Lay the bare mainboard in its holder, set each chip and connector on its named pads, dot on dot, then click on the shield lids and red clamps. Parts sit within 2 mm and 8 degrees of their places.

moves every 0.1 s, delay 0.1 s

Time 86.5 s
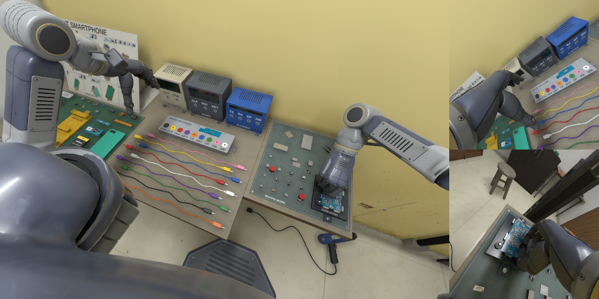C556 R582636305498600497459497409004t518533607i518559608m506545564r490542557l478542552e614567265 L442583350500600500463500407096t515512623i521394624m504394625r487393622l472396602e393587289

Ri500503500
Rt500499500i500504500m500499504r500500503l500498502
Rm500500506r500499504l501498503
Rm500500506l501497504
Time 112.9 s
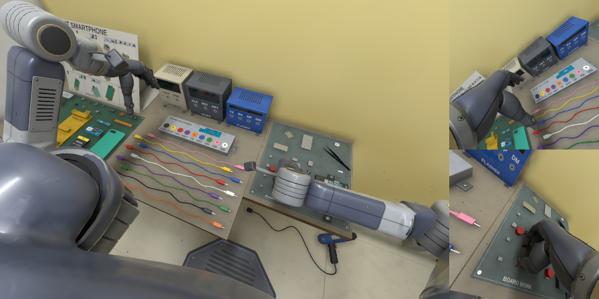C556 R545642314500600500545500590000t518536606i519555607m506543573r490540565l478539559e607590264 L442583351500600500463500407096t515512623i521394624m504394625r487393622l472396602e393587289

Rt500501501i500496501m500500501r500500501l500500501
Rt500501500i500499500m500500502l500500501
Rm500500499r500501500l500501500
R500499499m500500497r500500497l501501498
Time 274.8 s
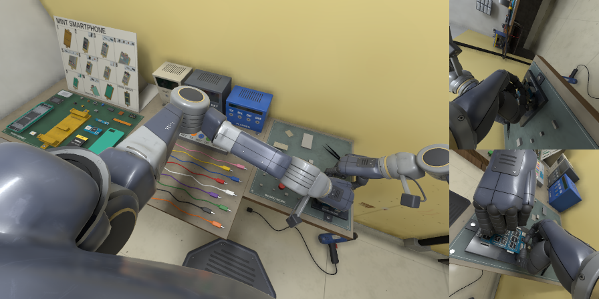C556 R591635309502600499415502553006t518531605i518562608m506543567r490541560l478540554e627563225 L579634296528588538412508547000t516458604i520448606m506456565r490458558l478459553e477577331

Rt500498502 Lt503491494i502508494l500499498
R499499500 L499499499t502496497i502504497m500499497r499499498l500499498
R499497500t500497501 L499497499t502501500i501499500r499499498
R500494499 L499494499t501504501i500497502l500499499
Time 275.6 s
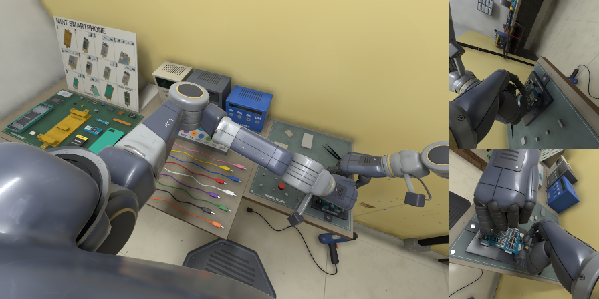C556 R591632309501600499415502552008t518530607i518563608m506543571r490541562l478539556e627562225 L578628296528588538412508547000t517460604i521447606m506456565r490458557l478459552e476573332

R496491500500496500500r500500502l501499502 L481476495498494501500t504477484i504520483m500500501r500500501l501500500
R495491500500495500500m500500502r500500502l500500502 L483484501498490501500t504483488i503516488m500500497r500499497l500499498
R493491501500494501500r500500502 L484490506497487502500t503487491i503512491
R493491502501494501500r500500502 L481490508495483503500t503491494i503508494m500500497l500499498
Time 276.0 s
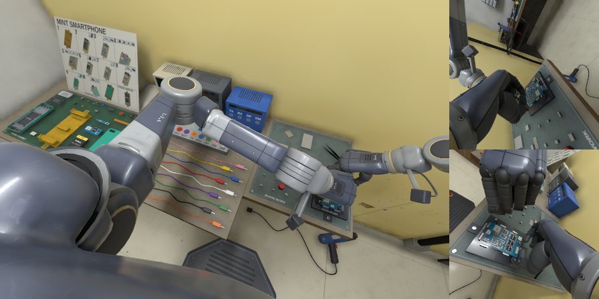C556 R589629309501600499411501545007t518531607i518563608m506543574r490541564l479539559e627561227 L570621296522590538406508534000t516458603i519448606m506456564r490457557l478459552e472571333

R493492501501495500500 L475488510494479503500t502496497i502504497m500499497r500499498l500499498
R493494500500496500500 L470485513494476502500t501501500i501500500r500499498e488498503
R494495500500496500500 L465483515493474502500t501504502i500497502m500499498e485496504
R496497500 L459482518492472502500i499497502m500500502r500500501l501501501e479499504
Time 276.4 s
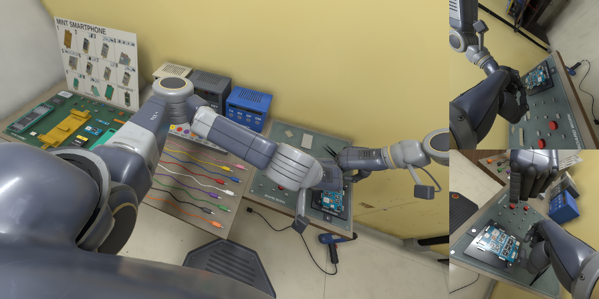C556 R587626310500600500408500539007t518531607i518563608m506543574r490541565l479539559e627561229 L557615302506594533400507499000t517460604i520447606m506455561r490456555l478458550e467571334

R497498500500499500500 L454480521491470501500t500502501m500501504r500501503l501501503e474499503
L448479524491469500500t502491495i502508495m500501505r500502504l501502504e465498503
L444479525492470499500t503481487i504518487e458498501
L441479525492471498500t504478483i503520483m500500501r499500500l501500500e452500497
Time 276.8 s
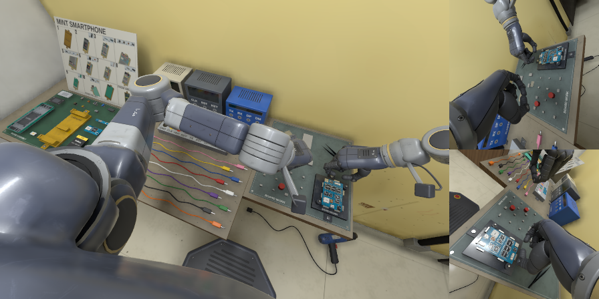C556 R586626310500600500408500538007t518531607i518563608m506543574r490541565l479539559e627561229 L535606311494598520411504454000t517458603i523449605m506456566r490458559l479460553e451571335

L439479526493474497500t503482487i501515489m500500497r500499497l500499498e445501491
L438480527494476497500t504487491i503512492e439503485
L436480527494478498500t503491494i502508495l500499498e435504478
L435481527495481498500t503496497i502504497m500499497r500499498l500499498e435507468
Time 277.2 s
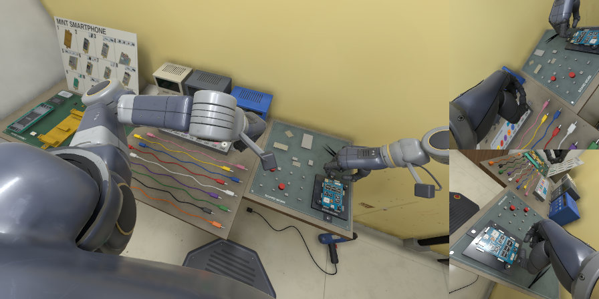C556 R587626310500600500408500538007t518531607i518563608m506543574r490541565l479539559e627561229 L508597323495600507435502424000t516458604i519449606m507456563r490457556l478458551e425573328

L434482528497484497500t502501500i501499500r500499498e437510457
L433482528497485497500t501504501i500496502r499499498l500499499e442512450
L433483527497488498500m500500502r500500501l501501501e452512448
L436484526498491499500m500501504r500501504l501501503
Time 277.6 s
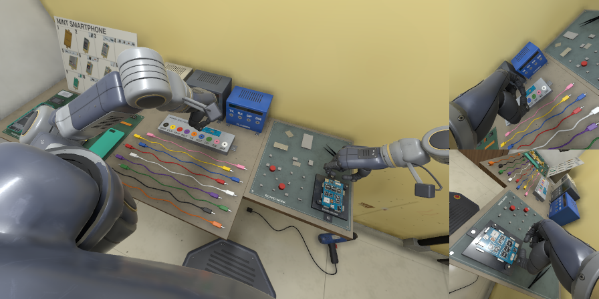C556 R587626310500600500408500538007t518531607i518563608m506543574r490541565l479539559e628561229 L479590335498600501454500411000t517461604i520446607m507455561r490457554l478458550e400578307

L442486524499493499500t502491495i502509494m500501506r500502505l501502504
L448488522500495499500t504481487i504518486m500501504r500501503
L454490519500496500500t504477484i502520483m500500501r499500500l501500500e488503475
L460491516500497500500t503482488i499513491m500500497r500499497l500499498e491499481
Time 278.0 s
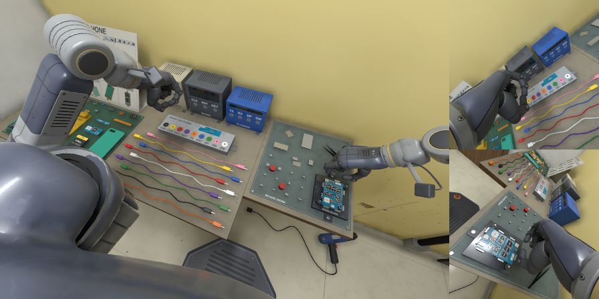C556 R587626310500600500408500538007t518531607i518563608m506543574r490541565l479539559e628561230 L455584345500600500461500408000t516458603i521449605m507456566r490458559l479459553e392582292

L467493513t504487491i502512492e494499487
L474495510t504491494i502508494m500500497l500499498
L481496507t504496497i502504497m500499497r500499498l500499498
L488496504t503501500i501500500r500499498
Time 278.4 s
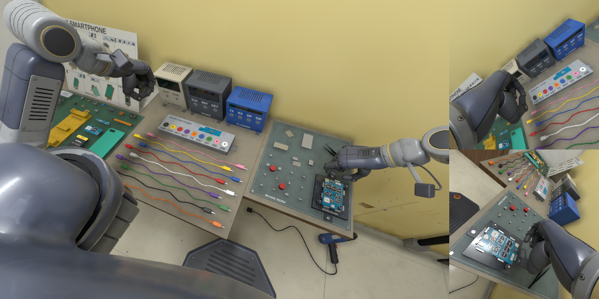C556 R587626310500600500408500538007t518531607i518563608m506543574r490541565l479539559e628561230 L443582350500600500462500407000t515458603i520449606m507456562r490457556l478458551e390582287

L494498501t502504501i500497501m500499498
Li499497502m500500502r500500501l501501501
Lm500501504r500501503l501501503
Lt502491495i502508495m500501505r500502504l501502504
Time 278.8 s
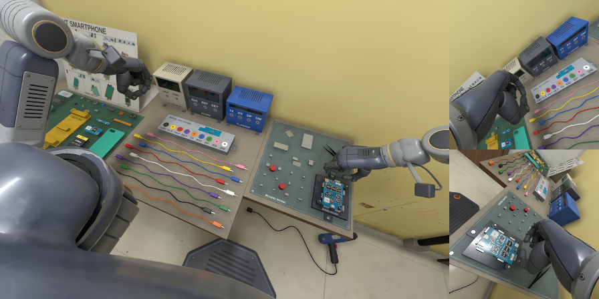C556 R587626310500600500408500538007t518531607i518563608m506543574r490541565l479539559e628561230 L442582351500600500462500407000t517461604i520446607m507455563r490457556l478458551e389582287

L500499499t504481488i504517487
Lt504478484i502520483m500500501r499500500l501500500
Lt504482488i500514491m500500497r500499497l500499498
Lt504487491i503512492
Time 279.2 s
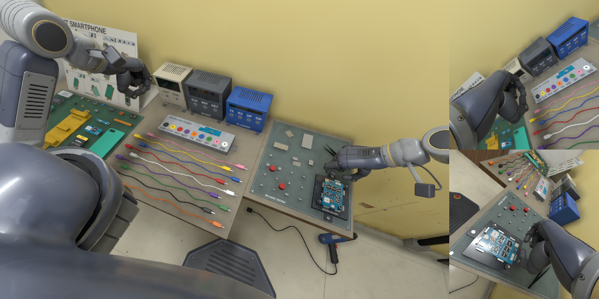C556 R587626310500600500408500538007t518531607i518563608m506543574r490541565l479539559e628561230 L442581351500600500462500407000t515458603i520449606m507456565r490458558l479459552e389582287

R500500499 Lt504491494i503508494l500499498
Lt503496497i502504497m500499497r499499498l500499498
Lt502501500i501499500r499499498
Lt502504501i501496501l500499499
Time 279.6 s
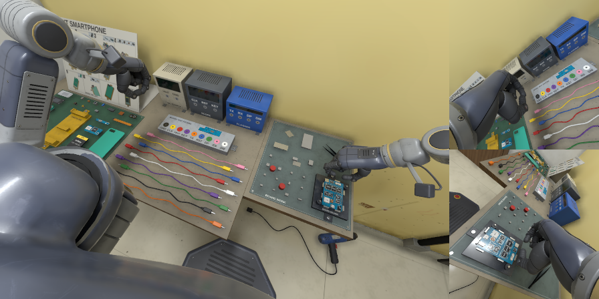C556 R587626310500600500408500538007t518531607i518563608m506543574r490541565l479539559e628561230 L442581351500600500462500407000t516458604i521448606m507455561r490457555l478458550e389582287

Li499497502m500500502r500500501l500501501
Re499513499 Lm500501504r500501503l501501503
Re497529497 Lt501491495i501509495m500501506r500501505l501502504
Re495535497 Lt503481488i503518487m500501504r500501503
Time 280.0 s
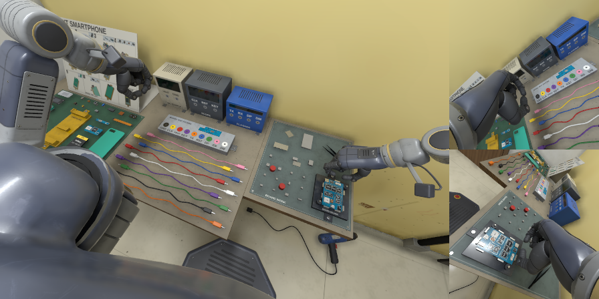C556 R587626310500600500408500538007t518531607i518563608m506543574r490541565l479539559e627567229 L442582351500600500462500407000t517460604i522447607m507456565r490458557l478459552e390582287

Re493535499 Lt504477484i503520483m500500501r500500501l501500500
Re491535500 Lt504482488i501514490m500500497r500499497l500499498
Re489535502 Lt504487491i502511492
R499500500500501500500t500494501i499506500e488532503 Lt504491494i503508494m500500497l500499498
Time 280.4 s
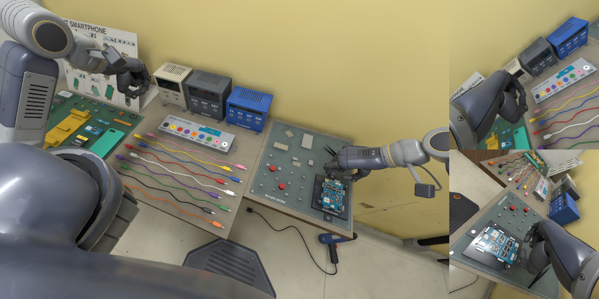C556 R587626310500600500408500538007t518531607i518563608m506543574r490541565l479539559e623582228 L442582351500600500462500407000t515458604i519449606m507456564r490457557l478459552e389582287

R496499503500505500500e490523503 Lt503496497i502504497m500500497r500499498l500499498
R492499508500511500500t499495500e495511502 Lt502501500i501499500r500499498
R486500515500519500500t500498499e497505502 Lt502504501i500496502m500499498
R480500522500527500500e498504505 Li499496502m500499502r500500501l501501501
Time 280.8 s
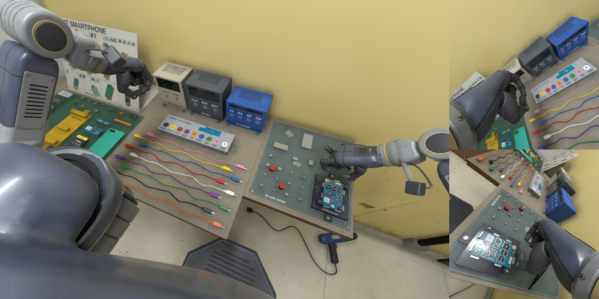C556 R583626314500600500416500554016t517525607i517569608m506543574r490541565l479539559e620589229 L442582351500600500462500407000t516460604i521447606m507456561r490457555l478458550e389582287

R474500528501535500500t500500499e496506510 Lt501500500i500500499m500500504r500501503l501502503
R470500532501540500500e486520520 Lt502488493i502511492m500501505r500502504l501502504
R467499535501543500500e472536532 Lt504479486i504519485l501501502
R466498537502545500500e459541542 Lt504479484i505519485m500500499r500499500l500499500
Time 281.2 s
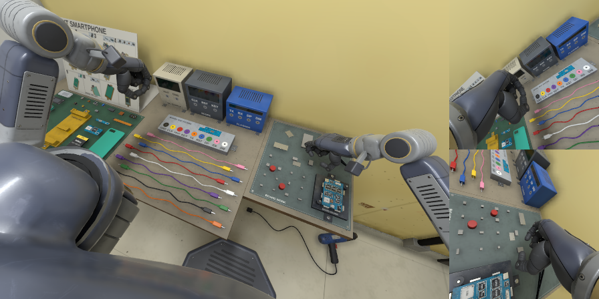C556 R571626328500600500459500591016t517525606i517569608m506543574r490541565l479539559e614598238 L442581351500600500462500407000t517459603i519448605m507456566r490458558l479460553e389582287

R467498536502546500500e459527549 Lt503483488i504515490m500500497r500499497l500499498
R470500533501544500500 Lt503487491i504511493
R474502528501537499500 Lt502492494i502508495m500500497r499499498l500499498
R480504522501528499500 L501499498t501496497i502503498m500499497r499499498l500499498
